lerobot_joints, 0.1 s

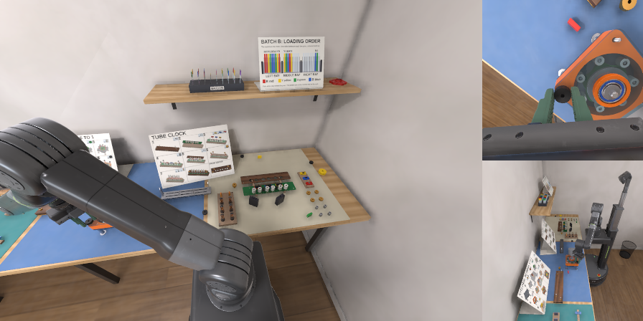R joints -70 53 65 1 62 21, 328 552 110, -1 1 -100, 74 -67 -1, 25. Torso joints 495. Base. Head -9 41. Camera -86 -9 722, 74 -11 -66, -15 -99 0
{"j1.pos": -69.8, "j2.pos": 53.3, "j3.pos": 64.9, "j4.pos": 1.0, "j5.pos": 61.5, "j6.pos": 21.3, "grip.pos": 23, "t1.pos": 495.3, "forward.pos": 0.0, "left.pos": 0.0, "turn_left.pos": 0.0, "pan.pos": -8.5, "tilt.pos": 41.4}

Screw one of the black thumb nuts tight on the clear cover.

{"j1.pos": -69.8, "j2.pos": 53.3, "j3.pos": 64.9, "j4.pos": 1.0, "j5.pos": 61.6, "j6.pos": 25.3, "grip.pos": 0, "t1.pos": 495.3, "forward.pos": 0.1, "left.pos": -0.2, "turn_left.pos": 0.0, "pan.pos": -8.5, "tilt.pos": 41.4}
